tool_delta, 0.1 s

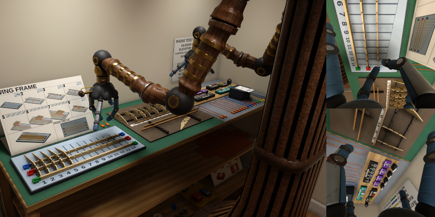R 215 518 1728, -4 98 19, -32 -20 93, 195, tips 0 -110 179, 146 0 157, 0 109 179, -146 0 157. L -249 586 1196, 0 100 0, -100 0 6, 16, tips 0 17 179, 146 0 157, 0 -18 179, -145 0 159. Base. Camera 1483, 2 40 92, 100 -5 0

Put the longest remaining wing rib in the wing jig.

R532486493499502492500t500500500i500500501m500500500r500500500 L500500500500500500499i500500500m500500500r498500498 B500500500
